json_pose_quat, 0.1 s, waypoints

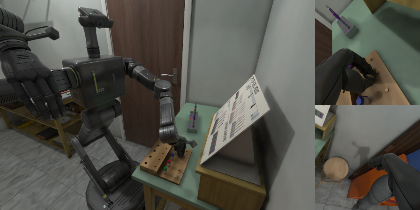R 370 -363 436, 0 0 -100, 100 0 0, 96, tips 15 -12 123, 21 106 124, 4 106 125, -13 107 122, -28 104 102. L 523 74 27, 0 3 -100, 13 -99 -3, 3, tips 15 -37 124, 24 -56 126, 7 -55 125, -10 -40 62, -21 -39 57. Base. Camera 797 -464 589, -56 72 -42, 79 61 -2
{"right": {"position": [0.370, -0.363, 0.436], "rotation": [0.002, -0.707, -0.707, 0.000], "gripper": 0.096, "thumb": [0.015, -0.012, 0.123], "index": [0.021, 0.106, 0.124], "middle": [0.004, 0.106, 0.125], "ring": [-0.013, 0.107, 0.122], "little": [-0.028, 0.104, 0.102]}, "left": {"position": [0.523, 0.074, 0.027], "rotation": [0.014, -0.998, -0.064, 0.000], "gripper": 0.003, "thumb": [0.015, -0.037, 0.124], "index": [0.024, -0.056, 0.126], "middle": [0.007, -0.055, 0.125], "ring": [-0.010, -0.040, 0.062], "little": [-0.021, -0.039, 0.057]}, "base": [0.000, 0.000, 0.000]}

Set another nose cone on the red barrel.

{"right": {"rotation": [0.000, -0.707, -0.707, 0.001]}, "left": {"position": [0.521, 0.083, 0.065], "rotation": [0.015, -0.998, -0.065, 0.001], "gripper": 0.000, "thumb": [0.016, -0.043, 0.123], "index": [0.023, -0.052, 0.124], "middle": [0.007, -0.054, 0.124], "little": [-0.021, -0.040, 0.056]}, "base": [0.001, 0.000, 0.000]}
